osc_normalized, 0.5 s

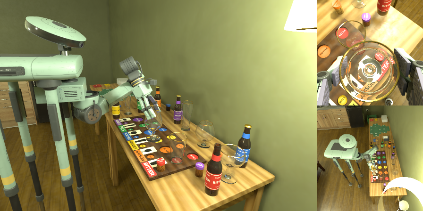R 536 -223 291, 41 -35 -84, -65 -76 -1, 71. Base. Camera 309 -991 602, 29 90 -33, 95 -30 2

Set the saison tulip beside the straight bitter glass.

[0.413, 0.368, -0.396, -0.002, 0.000, -0.190, 0.02, 0.000, 0.000, 0.000]
